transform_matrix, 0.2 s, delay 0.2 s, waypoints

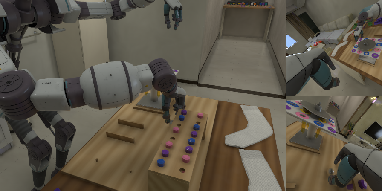R 856 10 75, 0 0 -100, 28 96 0, 29, tips 22 24 153, 22 93 155, 8 54 93. L 672 483 347, 1 0 -100, -91 42 -1, 17, tips 22 -32 153, 23 -85 155, 9 -54 93. Base. Camera 1095 -751 571, -39 80 -45, 90 44 -1
right matrix: -0.961 0.277 0.000 0.856 0.277 0.961 0.004 0.010 0.001 0.004 -1.000 0.075; gripper: 0.029; thumb: 0.022 0.024 0.153; index: 0.022 0.093 0.155; middle: 0.008 0.054 0.093
left matrix: -0.422 -0.907 0.006 0.672 -0.907 0.422 0.000 0.483 -0.003 -0.006 -1.000 0.347; gripper: 0.017; thumb: 0.022 -0.032 0.153; index: 0.023 -0.085 0.155; middle: 0.009 -0.054 0.093
base: 0.000 0.000 0.000

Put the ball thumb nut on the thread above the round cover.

right matrix: -0.961 0.277 0.001 0.857 0.277 0.961 0.004 0.010 0.000 0.004 -1.000 0.042; index: 0.022 0.093 0.154; middle: 0.008 0.055 0.093
left matrix: -0.423 -0.906 0.009 0.673 -0.906 0.423 0.007 0.482 -0.010 -0.005 -1.000 0.347
